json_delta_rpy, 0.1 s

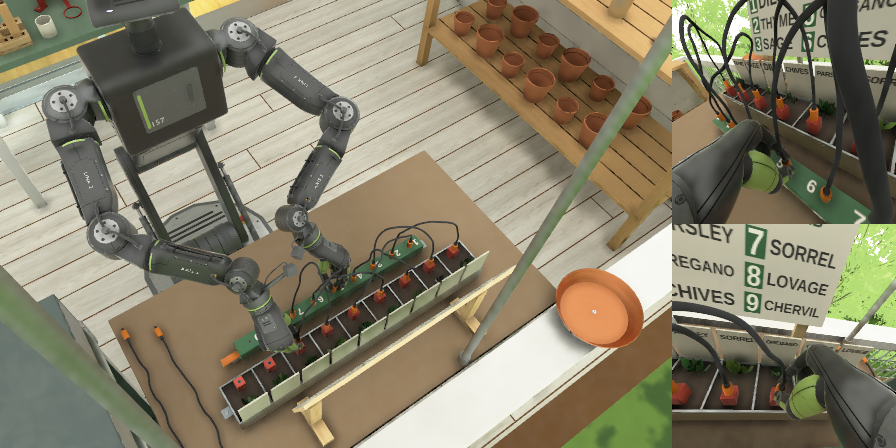R 695 -22 913, 14 38 -91, 94 -34 1, 0, tips 14 36 124, 17 57 125, 6 43 65, -10 41 58, -22 41 52. L 607 142 867, 34 -22 -92, -56 -83 -1, 0, tips 16 -38 124, 16 -59 125, 7 -44 65, -10 -41 57, -22 -41 52. Base. Camera 1132 -247 2206, -43 31 -85, 56 83 3

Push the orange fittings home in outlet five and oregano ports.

{"right": {"position": {"x": 0.0, "y": 0.0, "z": -0.5}, "rotation": {"roll": 0.3, "pitch": 0.3, "yaw": -0.2}, "little": {"little_x": -0.3, "little_y": 0.8, "little_z": -1.7}}, "left": {"position": {"x": -0.2, "y": -0.5, "z": -0.7}, "rotation": {"roll": 1.0, "pitch": -0.5, "yaw": 0.0}, "middle": {"middle_x": 0.0, "middle_y": -1.0, "middle_z": -0.4}}}
